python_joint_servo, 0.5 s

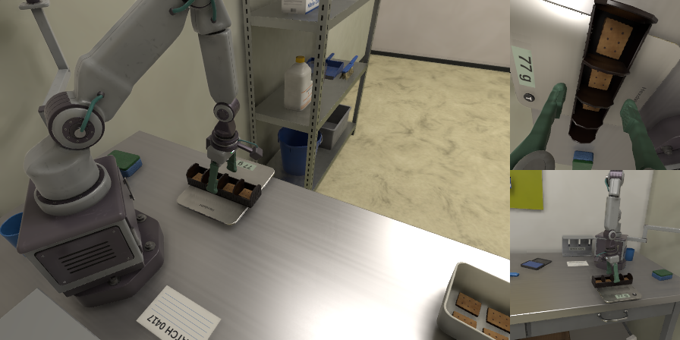R joints -9 50 127 50 12 12, 305 82 67, -11 15 -98, -81 -59 0, 81. Camera 146 -522 594, 30 71 -64, 91 -42 -4
arm.servo_j([-0.151, 0.880, 2.214, 0.880, 0.215, 0.218])
arm.gripper.move(0.081)

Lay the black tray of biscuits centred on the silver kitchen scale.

arm.servo_j([-0.148, 0.612, 2.255, 0.432, 0.400, 0.681])
